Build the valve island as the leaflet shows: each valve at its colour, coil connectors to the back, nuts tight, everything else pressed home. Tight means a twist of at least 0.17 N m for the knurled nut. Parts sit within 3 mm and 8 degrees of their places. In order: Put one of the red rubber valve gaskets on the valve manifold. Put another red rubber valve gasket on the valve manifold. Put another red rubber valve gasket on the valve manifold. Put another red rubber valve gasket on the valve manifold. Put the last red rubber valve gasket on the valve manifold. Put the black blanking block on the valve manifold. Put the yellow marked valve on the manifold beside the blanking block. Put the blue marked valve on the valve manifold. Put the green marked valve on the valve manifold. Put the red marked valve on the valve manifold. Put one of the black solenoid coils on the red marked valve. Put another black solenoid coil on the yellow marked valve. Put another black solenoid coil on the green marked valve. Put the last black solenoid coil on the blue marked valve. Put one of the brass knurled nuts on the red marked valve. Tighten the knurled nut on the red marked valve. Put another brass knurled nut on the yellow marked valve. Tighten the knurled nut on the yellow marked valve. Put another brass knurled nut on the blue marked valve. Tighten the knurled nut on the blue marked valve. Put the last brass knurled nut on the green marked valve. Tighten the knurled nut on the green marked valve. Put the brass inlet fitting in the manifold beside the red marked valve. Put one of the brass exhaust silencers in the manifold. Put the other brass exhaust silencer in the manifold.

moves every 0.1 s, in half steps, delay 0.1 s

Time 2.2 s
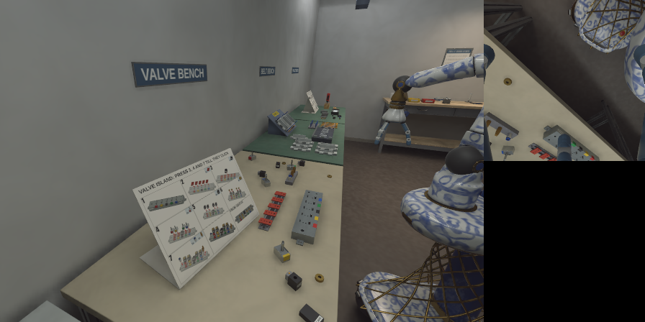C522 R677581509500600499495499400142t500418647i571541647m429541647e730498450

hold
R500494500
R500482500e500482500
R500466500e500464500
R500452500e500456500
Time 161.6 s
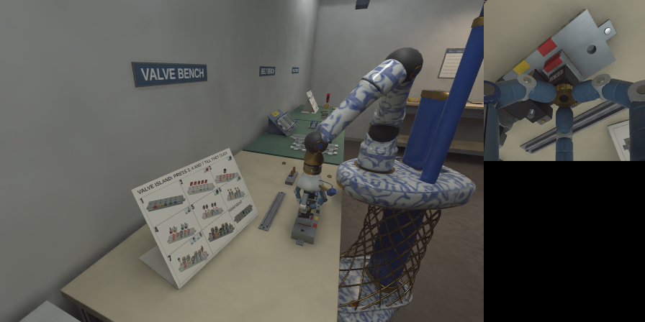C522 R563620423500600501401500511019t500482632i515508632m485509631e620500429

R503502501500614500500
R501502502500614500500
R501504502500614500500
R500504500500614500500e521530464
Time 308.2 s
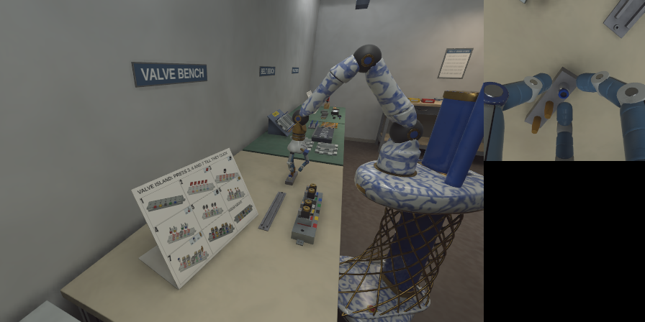C522 R570618505501600500404501528030t500477646i520511646m480512646e617493478

R495524534500460500500
R495524532501466502500
R496524529501472502500
R496520525500478500500
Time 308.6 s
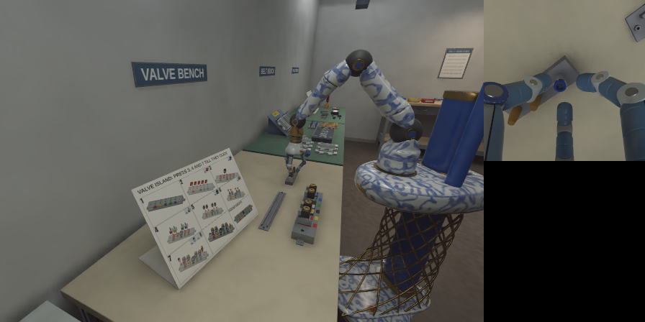C522 R569623512501600500400501501030t500477646i520511646m480512646e613497485

R496516518500484500500
R497514514500488500500
R500510511500492500500
R500506506
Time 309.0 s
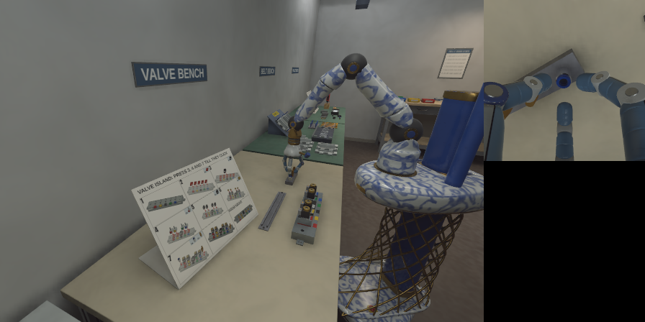C522 R568627516501600500401501489030t500477646i520511646m480512646e611500489

hold
hold
hold
R498506501
R497514499503500501500
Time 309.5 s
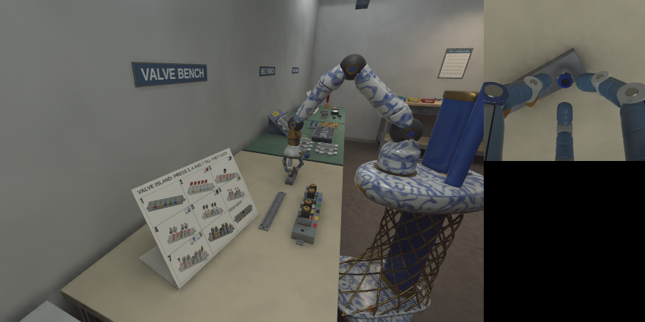C522 R568627517501600500401501488030t500477646i520511646m480512646e611500490

R497522499
R501526497500500500500
R500522500
R501516502
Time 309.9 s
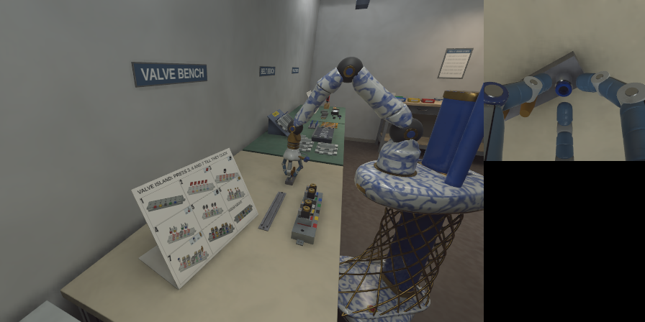C522 R568632517501600500401501488030t500477646i520511646m480512646e608503490

hold
R500502500
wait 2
R500500500t500503500i498499500m501499500
Rt500508500i493496500m506496500
Rt500505500i497499500m503498500
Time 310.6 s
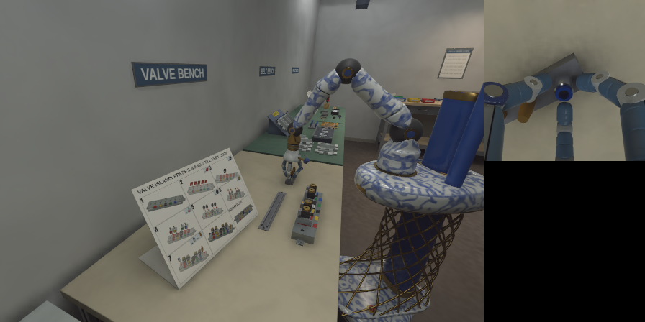C522 R568634517501600500401501488030t500477646i520511646m480512646e607504491

Rt500504498i495497498m505497498
Rt500507497i490495496m510494496
Ri490494496
R500496500t500505499i494496498m506496498
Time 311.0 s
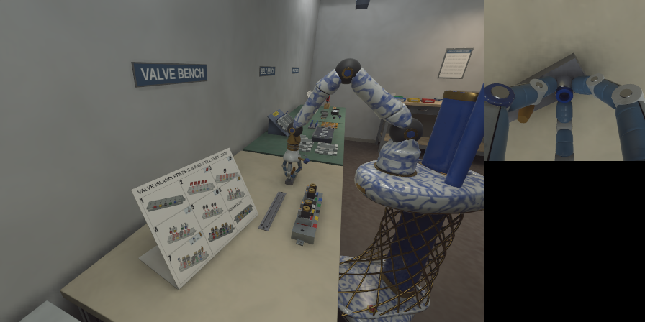C522 R568634517501600500401501488017t500483645i514508645m486509645e607504491

R500480500
R501458497
R500428489t500505498i494497497
R498406477
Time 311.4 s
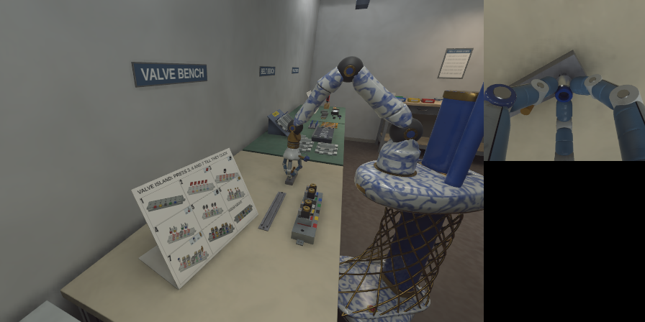C522 R568629516500600500401501488016t500484646i514508646m486508646e610502490

R495400453
R494408427t500506497i493495496m507496496
R492426403t500507497i492495496m508496496
R489450389i491494495m509495495
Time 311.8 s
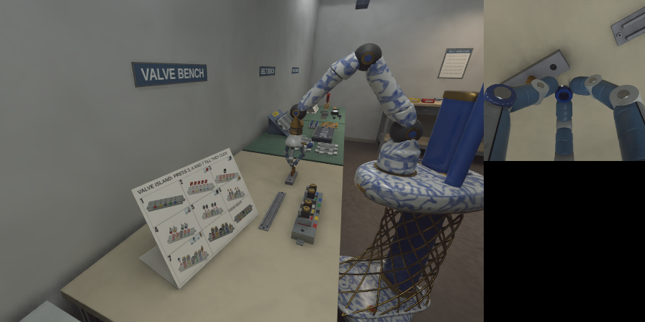C522 R567609507500600501401500488016t500484646i513508646m486508646e621490481

R489472378m508495496
R490490376
R488498376
R487500375
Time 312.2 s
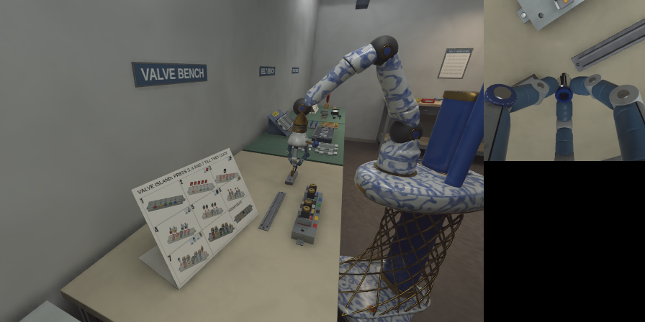C522 R565602482500600501401500488015t500484646i513508646m486508645e626487470

R487500375
R489500374t500506497i493496496m507496497
R490500376t500507497i492495496m508496496
R487500375m508495496
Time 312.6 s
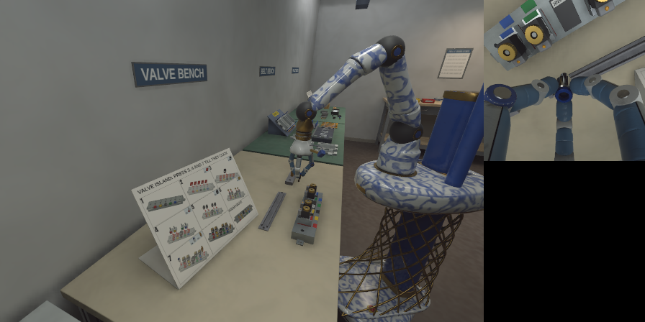C522 R562602455501600501401501488015t500484646i513508646m486508645e625488460

R487500375
R490504376
R491520384
R490542399t500506497i493495496m507496496e478544440
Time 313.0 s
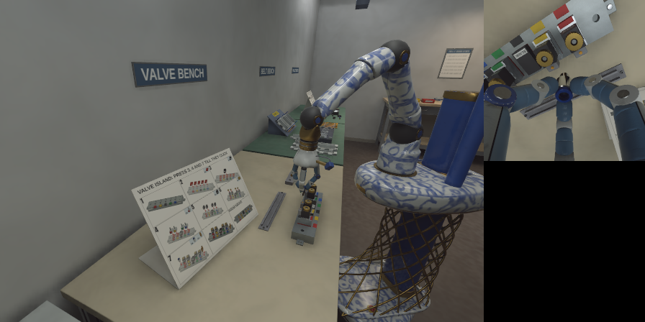C522 R560603428501600501401501488015t500484646i513508646m486508645e622493449

R493572430t500507497i492494496m508495496
R497592463
R498582488
R498560501
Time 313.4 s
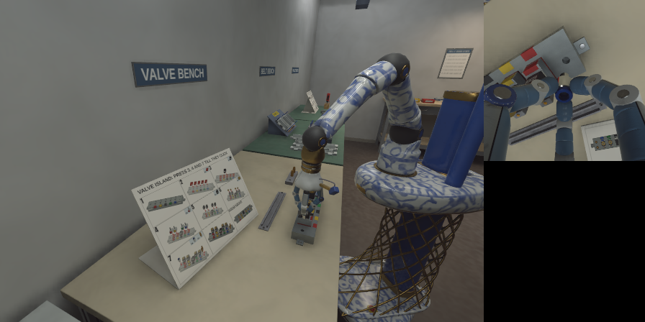C522 R558617412501600502401501488015t500484646i514507646m487508645e616504438

R499532503
hold
R501500502t500506497i493496496m506496497
Rt500504498i495497497m505497498
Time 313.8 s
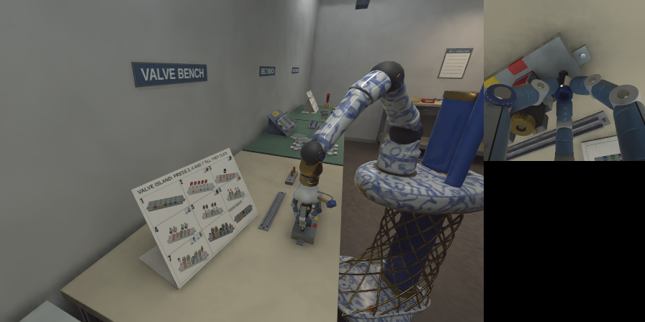C522 R558625412501600501401501488015t500484646i514507646m487508645e613508436

R501500502t500506497i493496496m506496497
R501504502t500510495i488492493m512493493
R501506502t500512494i486491492m514491492
R501508502
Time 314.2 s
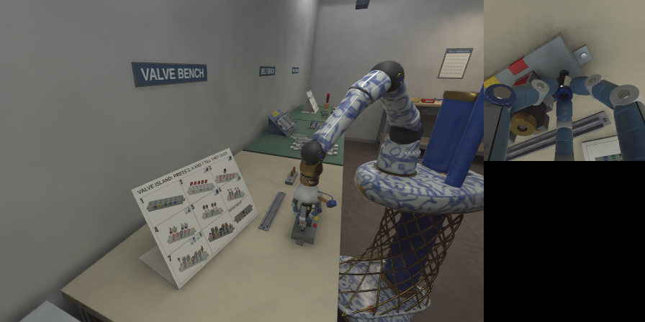C522 R558625412500600501401501488015t500484646i513508645m486508645e613508436

R501508502
R500508500
R500510500
R500514500
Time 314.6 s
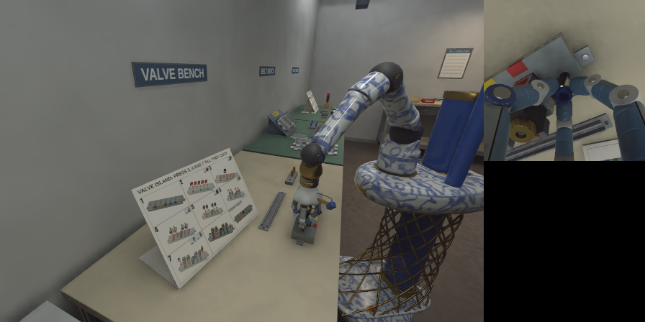C522 R558627412500600501401501488015t500484646i513507645m487507645e613509436

R500516500
R500518500
R501522502
R501522502t500514493i484490490m515491491
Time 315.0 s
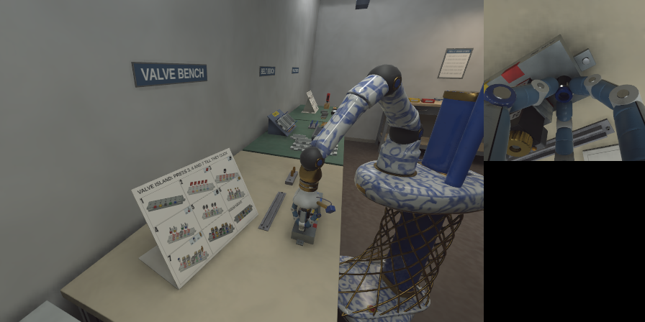C522 R558630412500600501401500488014t500484645i513507645m487507645e611511435

R501526502t500515492i481490488m518490489
R501522502t500517491i479488486m520488487
hold
Ri479488487
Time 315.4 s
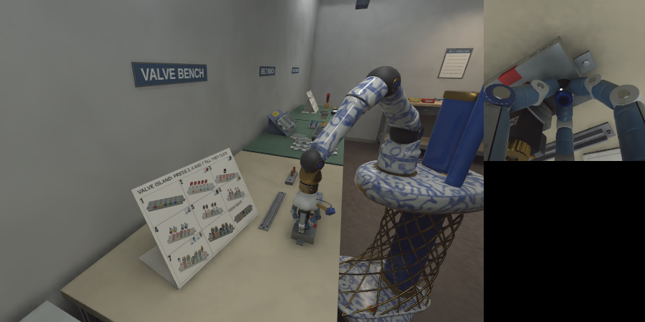C522 R558632412500600501401500488014t500485645i513507644m488507644e611512435

hold
R501516504
R501518504
R501522504
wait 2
R501516502t500508496i489494495m510494495
R501510504t500500501i499500500m501500500
R501504504t500499500i501500500m499500500
R501496502t500499500i501500500m499500500
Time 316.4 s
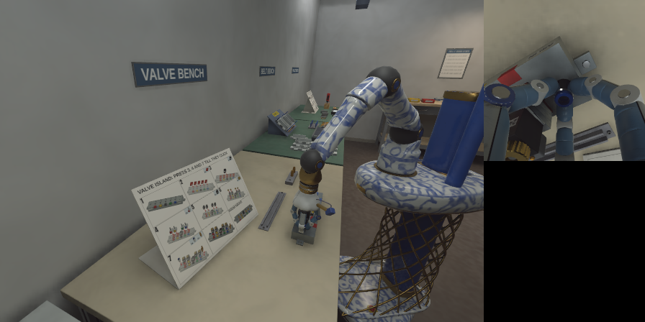C522 R558632412500600501401500488015t500484645i513508645m488508644e611512435

R501474502t500499499i501500499m498500500
R501450502t500499499i500500499
R501420504500498500500
R507400514500496500500t500498500i501501500m498501500
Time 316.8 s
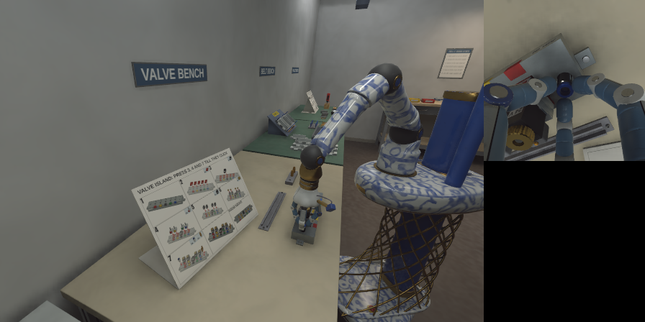C522 R558627412500600501401500488019t500482645i515509645m486508645e613508436

R523410551500490500500t500498501i502501501m497502501
R540436590502484499500t500497502i503502502m497502502
R546460613501480497500m497502502
R548480623501474497500i502501501
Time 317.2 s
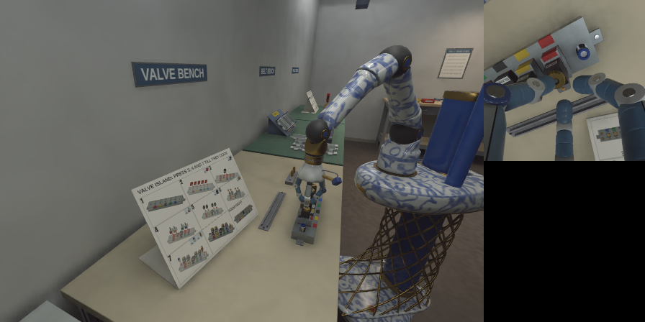C522 R563609423499600500402499481023t500480646i517510645m483510645e622495446

R543494627501470497500
R540500630502468499500
R536506632502466499500m499500500
R532510631501464497500
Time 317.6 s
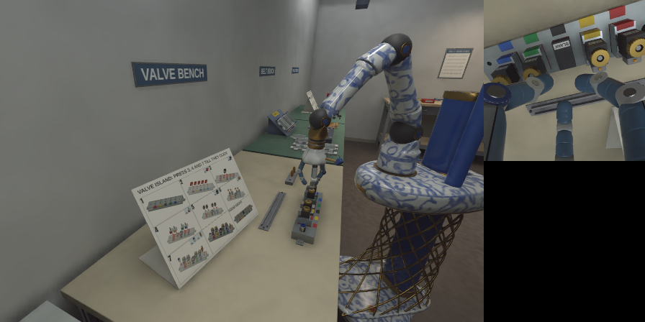C522 R572607449500600500408500461027t500478647i519511646m482511646e629486460

R527514631501462497500
R524516632502462499500
R519520632502462499500
R513524632502464499500
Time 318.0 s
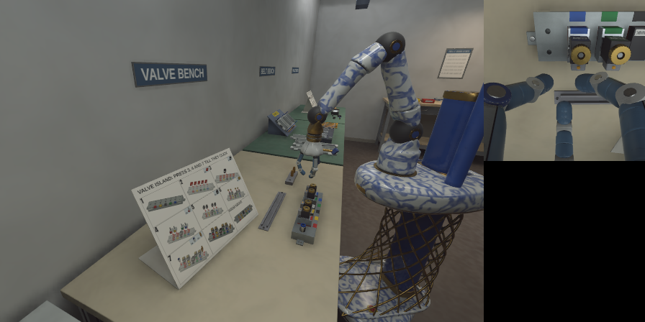C522 R578609477500600500422500437027t500478647i519511646m481511647e631484473

R506526632502464499500
R504528631502466499500
R501532630502468499500
R497534629503472501500
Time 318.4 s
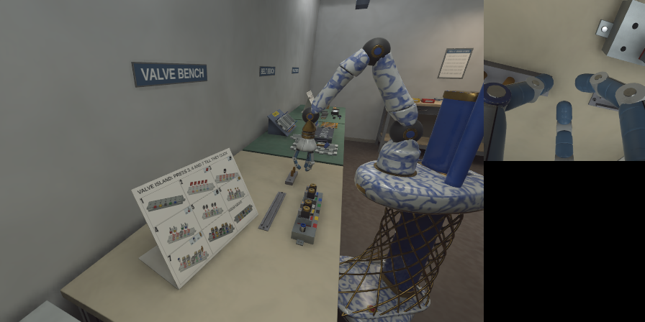C522 R580615505501600499441500419027t500478647i519511646m481511647e627488488

R492534622503476501500
R491534614503480501500
R491528591503486501500
R491520563501492502500
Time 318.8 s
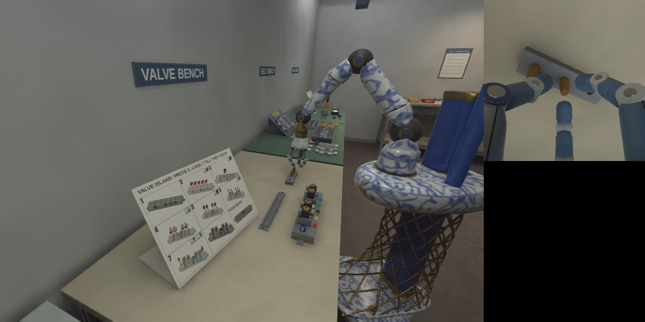C522 R579622531501600499457500410027t500478647i519511646m481511647e622496504

R495510532
R497504510
R497500499502500499500
R499500498
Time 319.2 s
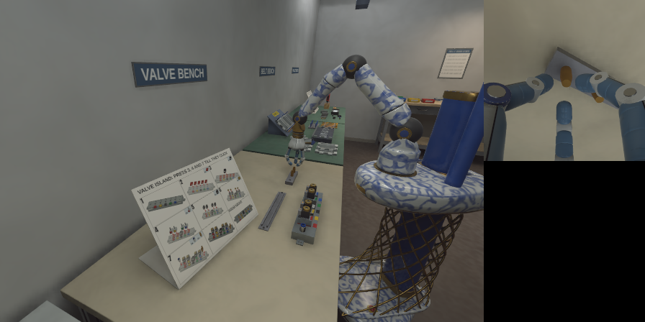C522 R578625540500600499461499408027t500478647i519511646m481511647e621500510

hold
R500502500
R499508498
R499516496e489508498
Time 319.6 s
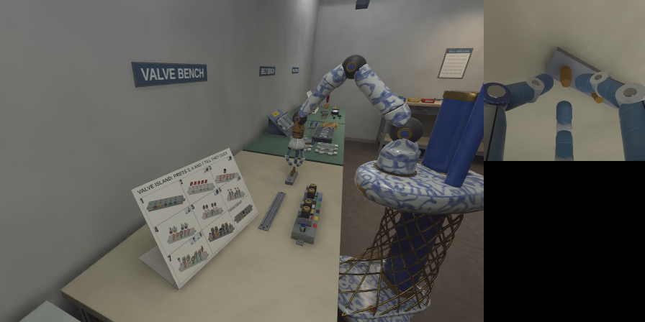C522 R578625540501600500461500408027t500478647i519511646m481511647e621500509

R499522498e485512499
R498526501
R498524501
R500518500
